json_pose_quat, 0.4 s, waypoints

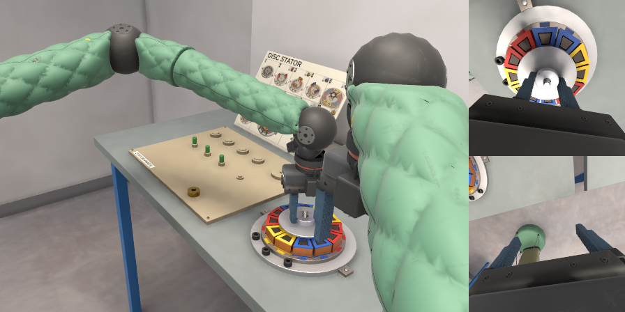R 587 -430 1124, 0 0 -100, 0 -100 0, 110. L 817 -122 918, 0 0 -100, 86 -50 0, 44. Camera 245 -657 1437, 52 73 -44, 82 -57 2
{"right": {"position": [0.587, -0.430, 1.124], "rotation": [0.000, 1.000, 0.000, -0.001], "gripper": 0.110}, "left": {"position": [0.817, -0.122, 0.918], "rotation": [0.000, 0.867, 0.498, 0.001], "gripper": 0.044}}

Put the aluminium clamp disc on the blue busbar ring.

{"right": {"position": [0.586, -0.430, 1.124]}, "left": {"position": [0.817, -0.122, 0.912], "rotation": [0.002, 0.867, 0.498, 0.001], "gripper": 0.034}}
